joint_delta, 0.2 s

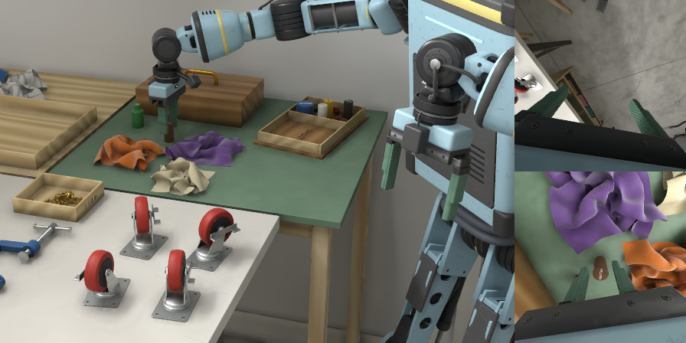R joints 62 64 -60 50 81 -78 29, 435 -649 902, 2 1 -100, 71 70 2, 42. L joints 101 66 -76 123 94 -101 71, 373 312 1154, 14 3 -99, -24 97 -1, 110. Torso joints 520. Base. Camera 1066 1233 1748, -38 -81 -44, -91 42 1

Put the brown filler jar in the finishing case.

R500500500500500500500473
